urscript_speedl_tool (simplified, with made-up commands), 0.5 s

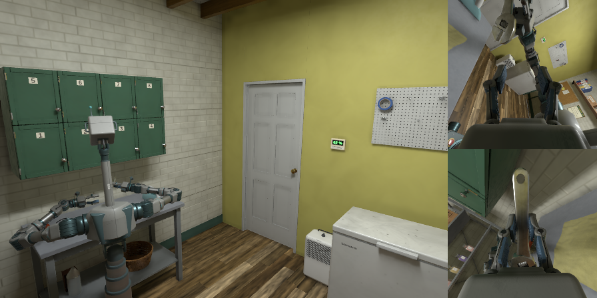R -920 695 2062, -98 -12 13, -2 80 60, 20. L -964 738 1866, 81 0 59, 28 -87 -39, 56. Base. Camera 1000, 0 19 98, 100 0 0

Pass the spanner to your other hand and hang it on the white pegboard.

right: speedl(in_tool([0.001, 0.001, -0.001, 0.00, 0.00, 0.00]), a=5)
right: rq_move(254)
left: speedl(in_tool([0.000, 0.000, 0.002, 0.00, 0.00, 0.00]), a=5)
left: rq_move(107)
set_base([-0.124, -0.130, 0.020])
